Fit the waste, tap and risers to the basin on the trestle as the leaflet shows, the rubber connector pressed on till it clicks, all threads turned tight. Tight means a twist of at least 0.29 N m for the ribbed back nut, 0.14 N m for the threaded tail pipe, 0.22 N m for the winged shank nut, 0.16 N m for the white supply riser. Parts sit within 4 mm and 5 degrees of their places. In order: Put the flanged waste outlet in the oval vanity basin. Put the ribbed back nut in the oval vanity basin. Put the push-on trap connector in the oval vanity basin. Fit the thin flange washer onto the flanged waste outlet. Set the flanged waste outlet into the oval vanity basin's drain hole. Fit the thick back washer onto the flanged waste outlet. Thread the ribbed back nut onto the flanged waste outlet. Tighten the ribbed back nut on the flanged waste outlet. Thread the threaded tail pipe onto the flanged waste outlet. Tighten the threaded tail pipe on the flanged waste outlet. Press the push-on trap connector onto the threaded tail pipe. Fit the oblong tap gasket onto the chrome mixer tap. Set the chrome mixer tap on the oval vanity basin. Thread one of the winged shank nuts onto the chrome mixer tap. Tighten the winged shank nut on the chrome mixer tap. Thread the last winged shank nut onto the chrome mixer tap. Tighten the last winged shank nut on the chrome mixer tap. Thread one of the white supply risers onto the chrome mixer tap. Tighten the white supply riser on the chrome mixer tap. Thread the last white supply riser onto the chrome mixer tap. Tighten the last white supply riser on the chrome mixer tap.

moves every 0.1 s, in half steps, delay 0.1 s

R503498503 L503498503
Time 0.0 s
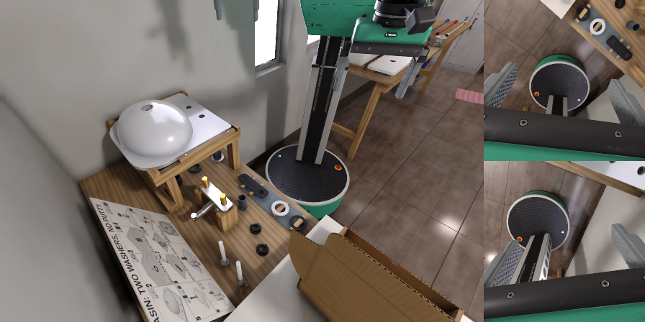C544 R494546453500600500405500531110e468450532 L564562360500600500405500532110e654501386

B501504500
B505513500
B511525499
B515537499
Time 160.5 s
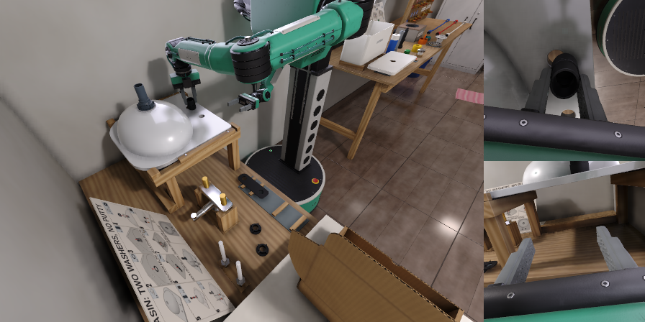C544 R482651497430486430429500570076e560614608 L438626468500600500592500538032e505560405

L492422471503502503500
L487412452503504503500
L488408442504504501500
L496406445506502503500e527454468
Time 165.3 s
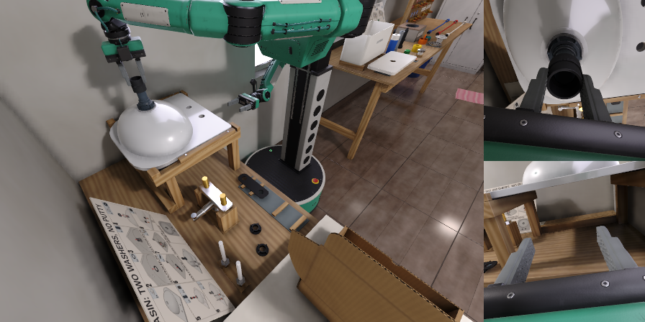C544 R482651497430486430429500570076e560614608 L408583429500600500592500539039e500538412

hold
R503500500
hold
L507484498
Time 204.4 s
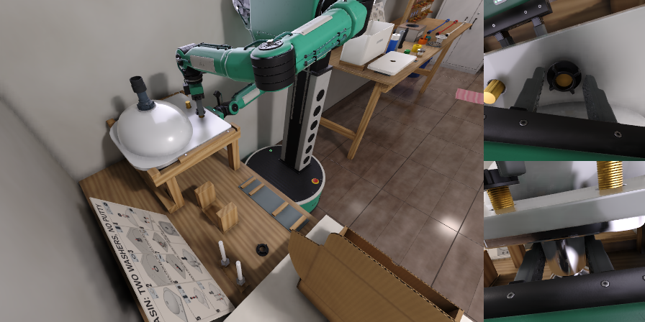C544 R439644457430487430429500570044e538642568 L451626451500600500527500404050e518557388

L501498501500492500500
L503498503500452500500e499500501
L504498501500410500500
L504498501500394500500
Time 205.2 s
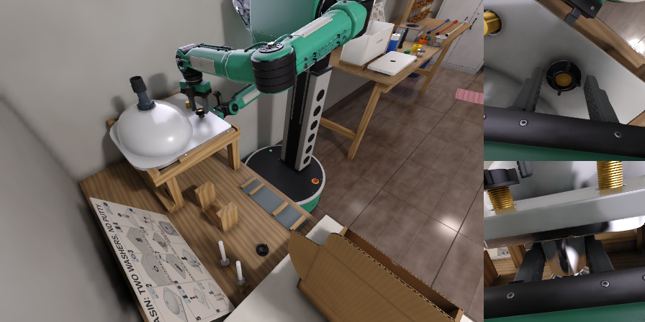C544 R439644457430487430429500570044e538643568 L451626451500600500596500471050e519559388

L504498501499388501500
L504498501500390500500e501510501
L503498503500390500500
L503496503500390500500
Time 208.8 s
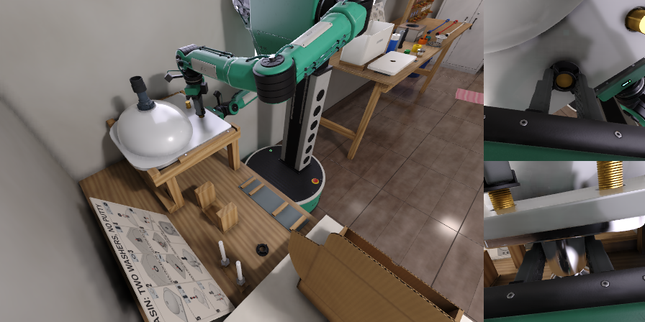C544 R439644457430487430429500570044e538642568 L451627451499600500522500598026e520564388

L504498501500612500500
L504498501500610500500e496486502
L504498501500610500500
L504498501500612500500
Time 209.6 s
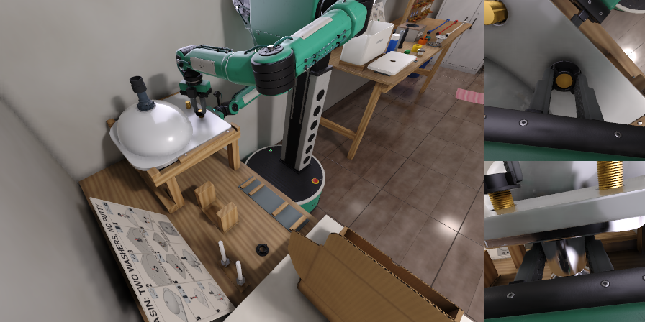C544 R439644457430487430429500570044e538642568 L451627451500600500593500464026e519559388

L504498501500612500500
L504498501500602500500e496488502
Re496502496 L504498501500562500500
L504496501500522500500
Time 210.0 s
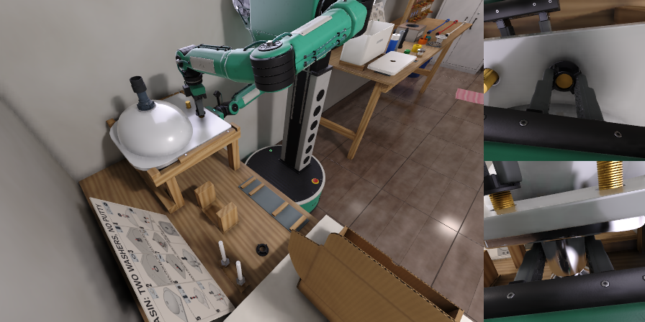C544 R439644457430487430429500570044e538643568 L451627451500600500536500407026e518557389

hold
hold
L504496501500500500524
hold
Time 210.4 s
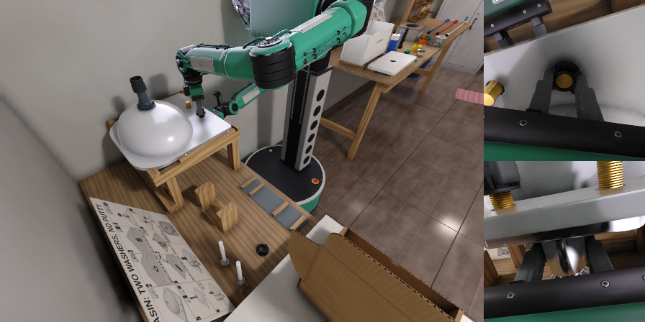C544 R439644457430487430429500570044e537642568 L451627451500600500527500404026e518556389

hold
hold
L501498501500490500500
L503498503500452500500
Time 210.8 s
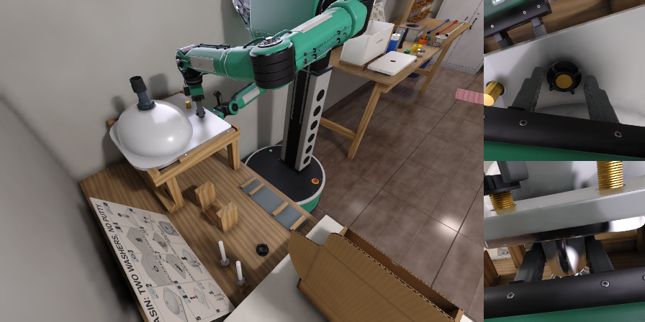C544 R439644457430487430429500570044e537642568 L451627451500600500528500404050e518556389

L503498503500410500500
L503498500500392500500
L503498500499390501500
L503498503497390500500e497508503
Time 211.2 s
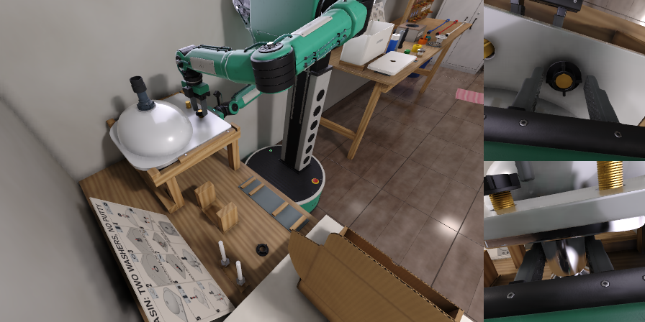C544 R439644457430487430429500570044e537642568 L451627451500600500582500442050e519558388

L503498503499390499500
L503496503500390500500
L503498500500388500500
L504498501500390500500e503510500
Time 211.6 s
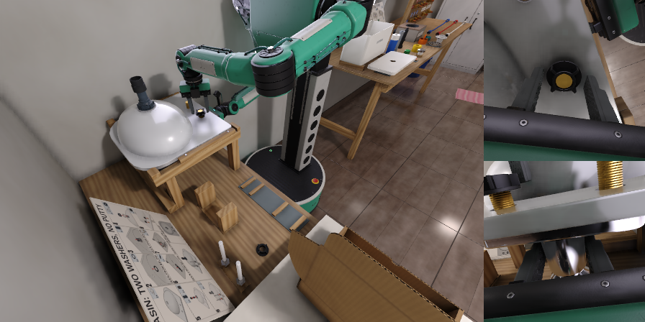C544 R439644457430487430429500570044e537643568 L451627451500600500599500513050e519561389

L504498501500390500500
L503498503499388501500
L503498503500388500500e501514501
L503496503500390500500
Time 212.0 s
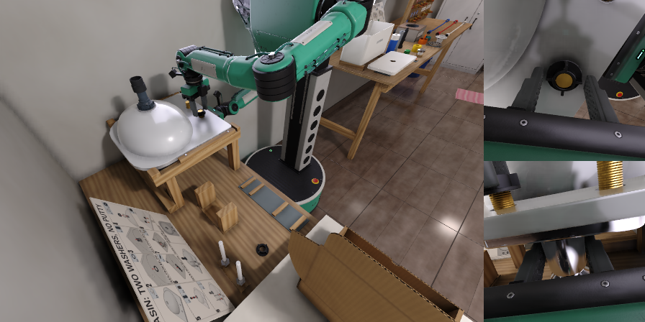C544 R439644457430487430429500570044e537642568 L451628451500600500545500589050e519564389

L503496500500390500500
L504498501500390500500
L503498503500390500500e499512504
L503498503499390499500
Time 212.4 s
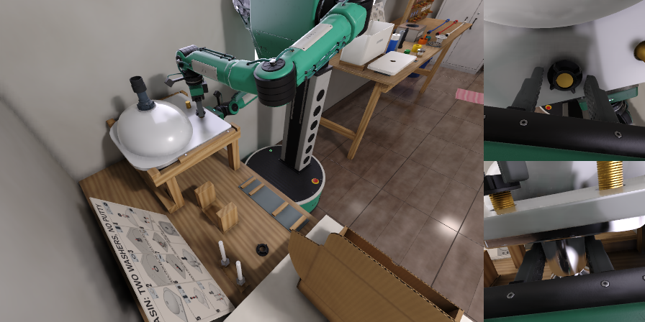C544 R439644457430487430429500570044e537642568 L451628451500600500463500593050e520568389

L501496501500390500500
L503498503499388501500
L504498501500388500500e502518504
L503496503500390500500
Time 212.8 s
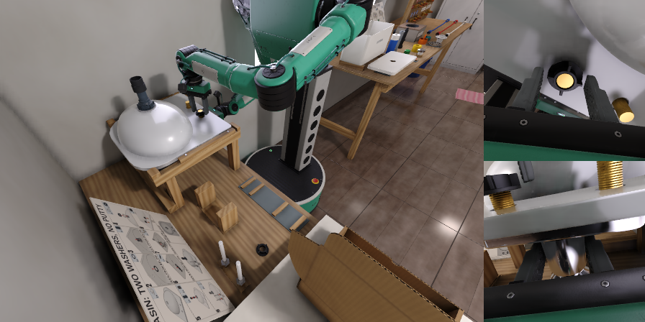C544 R439644457430487430429500570044e537642568 L451628451500600500405500532050e521571389

L504498501500398500500
L504498501499436501500
hold
L503498503500498500500
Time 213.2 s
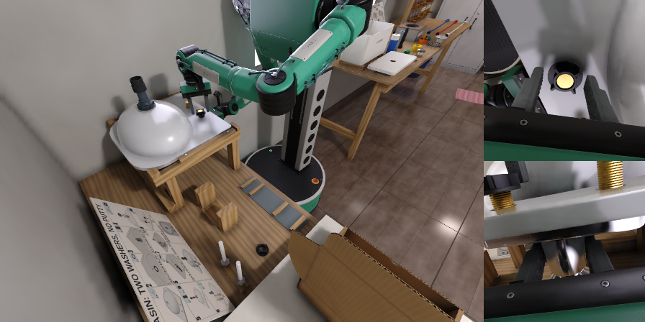C544 R439644457430487430429500570044e537642568 L451627451500600500404500473050e521575390

L503498503
L501496501500500500470
L503496500
L504498501
hold
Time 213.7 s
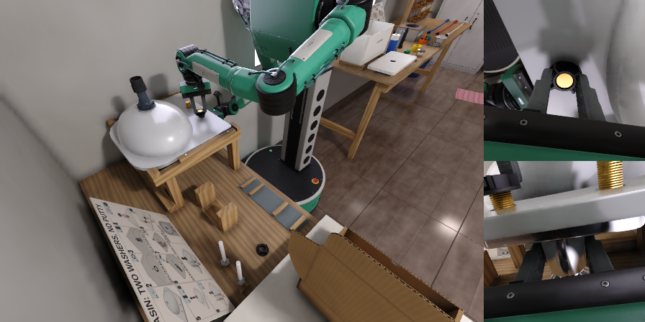C544 R439644457430487430429500570044e537642568 L451627451500600500404500473026e521575390

L504498501500508500500
L504498501500548500500
L504498501500590500500e496478496
L504500501500608500500
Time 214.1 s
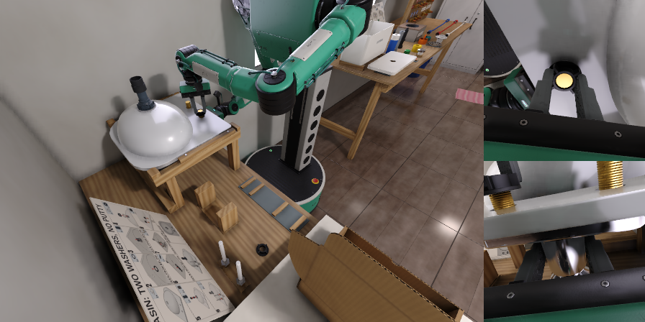C544 R439644457430487430429500570044e537642568 L451627451500600500402500480026e521575390

L504500501500610500500
L504500501500610500500e497480497
L504500501500612500500
L504500501500612500500
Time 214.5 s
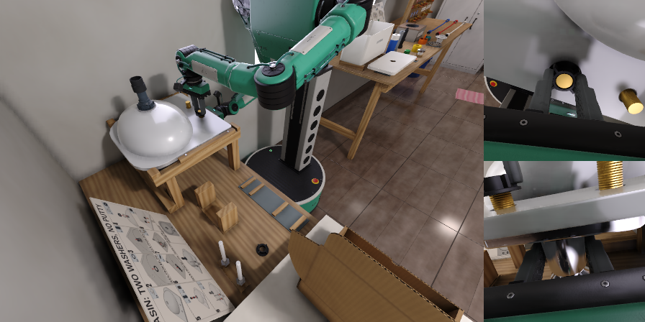C544 R439644457430487430429500570044e537642568 L451627451500600500425500566026e520570389

L504500501500610500500e496482499
L504500501500610500500
L504500501500610500500
L504500501500612500500
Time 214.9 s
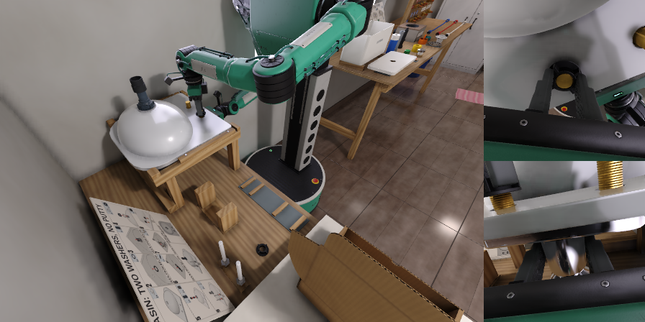C544 R439644457430487430429500570044e537642568 L451628451500600499501501600026e520566389

L504500501501612499500e499486499
L504500501501610499500
L504500501500610500500
L504500501500610500500e497486500
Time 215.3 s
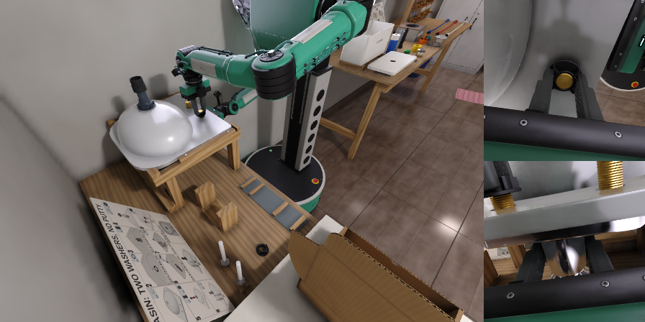C544 R439644457430487430429500570044e537642568 L451628451500600500576500564026e519563389

L504500501500612500500
L504500501500612500500
L504500501500610500500
L504500501500610500500e496488502
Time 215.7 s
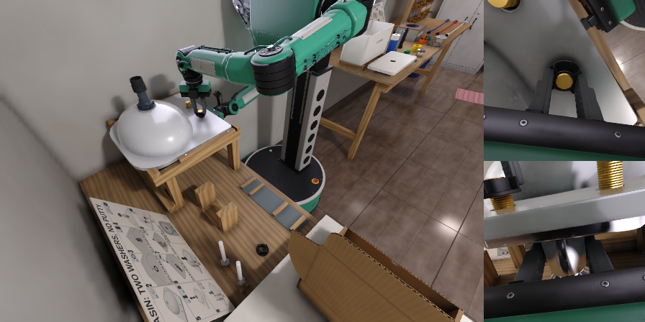C544 R439644457430487430429500570044e537642568 L451628451500600500599500484026e519560389

L504500501500612500500
L504500501500612500500
L504500501500602500500
L504500501500562500500
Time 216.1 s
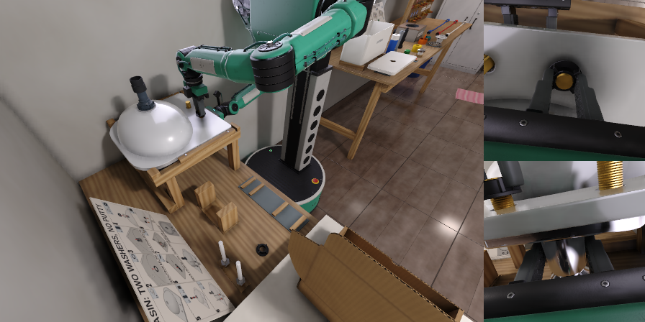C544 R439644457430487430429500570044e537642568 L451628451499600500553500415026e518558389

L504500501500522500500e499496501
hold
hold
L504500501500498500524
